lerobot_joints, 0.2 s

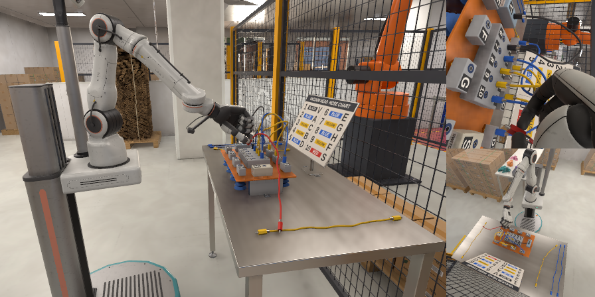R joints 31 6 128 -65 -35 -2, 629 -227 1089, 59 -51 -62, 65 76 0, 0, tips 25 52 155, 26 80 157, 10 64 89, -15 61 80, -32 59 72. Torso joints 588. Base. Camera 185 -1190 1368, 30 91 -28, 95 -32 -1
{"j1.pos": 31.1, "j2.pos": 5.5, "j3.pos": 128.3, "j4.pos": -65.2, "j5.pos": -35.2, "j6.pos": -2.5, "grip.pos": 0, "thumb_x.pos": 25.4, "thumb_y.pos": 52.1, "thumb_z.pos": 155.0, "index_x.pos": 26.1, "index_y.pos": 79.6, "index_z.pos": 157.0, "middle_x.pos": 9.6, "middle_y.pos": 64.3, "middle_z.pos": 89.4, "ring_x.pos": -14.8, "ring_y.pos": 61.4, "ring_z.pos": 79.9, "little_x.pos": -31.7, "little_y.pos": 59.2, "little_z.pos": 72.2, "t1.pos": 587.9, "forward.pos": 0.0, "left.pos": 0.0, "turn_left.pos": 0.0}

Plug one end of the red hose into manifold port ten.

{"j1.pos": 30.4, "j2.pos": 6.0, "j3.pos": 128.6, "j4.pos": -62.5, "j5.pos": -35.9, "j6.pos": -4.8, "grip.pos": 0, "thumb_x.pos": 27.3, "thumb_y.pos": 73.2, "thumb_z.pos": 142.9, "index_x.pos": 30.8, "index_y.pos": 56.7, "index_z.pos": 142.0, "middle_x.pos": 9.6, "middle_y.pos": 64.4, "middle_z.pos": 89.4, "ring_x.pos": -14.1, "ring_y.pos": 60.9, "ring_z.pos": 80.4, "little_x.pos": -31.2, "little_y.pos": 59.2, "little_z.pos": 72.1, "t1.pos": 587.9, "forward.pos": 0.0, "left.pos": 0.0, "turn_left.pos": 0.0}
